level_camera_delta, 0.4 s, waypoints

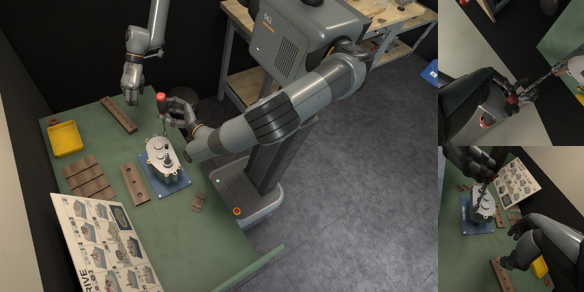R -243 774 749, 0 100 0, -22 -1 -98, 51, tips 17 13 124, 27 81 125, 6 81 125, -13 40 66. L -124 719 631, -98 4 19, -20 -5 -98, 18, tips 17 -27 123, 25 -62 125, 6 -61 124, -14 -64 121. Base. Camera 1807, 8 82 57, 99 -10 0

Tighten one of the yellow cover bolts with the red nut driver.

R498445463500450500501t500500500i500500500m500500500r500500500 L500500501500500500485t504464485i498522491m500513494r500503499 B500500500
